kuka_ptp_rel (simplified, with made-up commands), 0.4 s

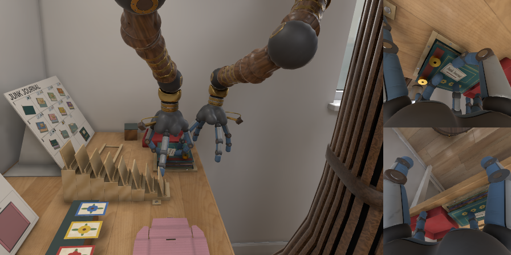R joints -76 62 135 125 149 77 79, 415 -207 33, 13 8 -99, 84 53 15, 195, tips 0 -110 179, 110 0 179, 0 111 178, -110 0 179. L joints 14 73 -122 95 -113 54 96, 534 -78 37, 1 -13 -99, 100 8 0, 39, tips 0 30 162, 146 0 158, 0 -29 162, -144 0 160. Torso joints 505. Base. Camera 318 795 434, 15 -94 -30, -98 -18 6

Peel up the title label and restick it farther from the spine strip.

R: GRIP(186.4)
R: SET_middle({middle_x 0.5, middle_y -1.4, middle_z 0.2})
L: GRIP(29.8)
L: SET_thumb({thumb_x 0.0, thumb_y -5.7, thumb_z 0.3})
L: SET_middle({middle_x 0.0, middle_y 5.5, middle_z 0.2})
L: SET_ring({ring_x 0.9, ring_y 0.0, ring_z 1.1})
